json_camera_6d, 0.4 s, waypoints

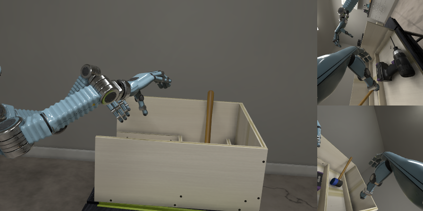R -17 -26 1438, 46 72 52, 45 -70 56, 108, tips 16 23 126, 25 156 127, 6 155 128, -11 156 123, -28 155 104. L -170 39 1780, 51 78 37, -32 -22 92, 104, tips 16 -29 126, 25 -149 127, 6 -150 127, -11 -150 122, -28 -152 106. Camera 766, 6 -96 -28
{"right": {"position": [-0.017, -0.026, 1.438], "rotation": [-0.764, 0.023, 0.645, 0.450, -0.698, 0.557], "gripper": 0.108, "thumb": [0.016, 0.023, 0.126], "index": [0.025, 0.156, 0.127], "middle": [0.006, 0.155, 0.128], "ring": [-0.011, 0.156, 0.123], "little": [-0.028, 0.155, 0.104]}, "left": {"position": [-0.170, 0.039, 1.780], "rotation": [-0.795, 0.591, -0.137, -0.322, -0.220, 0.921], "gripper": 0.104, "thumb": [0.016, -0.029, 0.126], "index": [0.025, -0.149, 0.127], "middle": [0.006, -0.150, 0.127], "ring": [-0.011, -0.150, 0.122], "little": [-0.028, -0.152, 0.106]}}

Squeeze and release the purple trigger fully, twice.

{"done": true}
